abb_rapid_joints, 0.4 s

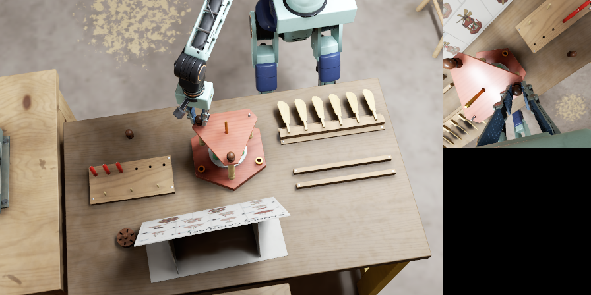R joints 62 40 27 75 -19 69 -11, 437 -415 188, -1 0 -100, -39 -92 0, 23. Torso joints 394. Base. Camera 1282 -407 1747, -43 3 -90, 15 99 -4
MoveAbsJ [62.0,40.5,27.3,74.9,-18.6,69.3,-11.0], vmax, fine, tool0;
g_MoveTo 23.0;
Set_torso [394.1];
Set_base [0.0,0.0,0.0];

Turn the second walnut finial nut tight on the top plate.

MoveAbsJ [54.7,38.4,14.8,75.5,-10.2,67.2,35.0], vmax, fine, tool0;
g_MoveTo 0.3;
Set_base [0.0,-0.1,0.0];
